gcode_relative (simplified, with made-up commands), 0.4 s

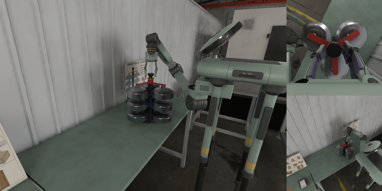R 533 99 343, -16 31 -94, 89 46 0, 54. Base. Camera 18 1050 568, 49 -81 -33, -85 -52 2

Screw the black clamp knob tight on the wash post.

G91 G1 X-0.1 Y-0.7 Z0.4 A0.1 B0.1 C8.5 S35.5
